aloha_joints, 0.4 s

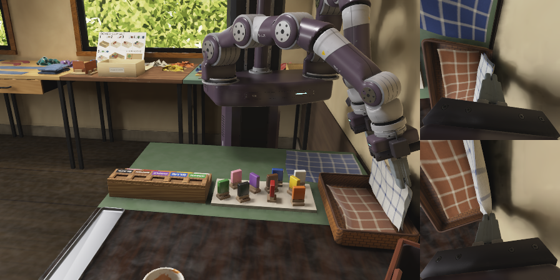R joints -24 66 8 46 17 42 31, 616 106 150, 20 31 -93, 28 89 35, 2. L joints -15 14 52 84 -40 34 30, 436 170 149, 12 34 -93, 30 88 36, 2. Torso joints 673. Base. Camera 1214 -480 525, -91 20 -36, 22 98 0
[-0.265, 0.250, 0.914, 1.472, -0.692, 0.594, 0.530, 0.02, -0.417, 1.154, 0.145, 0.808, 0.302, 0.738, 0.542, 0.02, 0.673, 0.000, 0.000, 0.000]

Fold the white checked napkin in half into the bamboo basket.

[-0.285, 0.287, 0.948, 1.439, -0.725, 0.570, 0.590, 0.02, -0.407, 1.162, 0.172, 0.821, 0.324, 0.694, 0.506, 0.03, 0.673, 0.000, 0.000, 0.000]
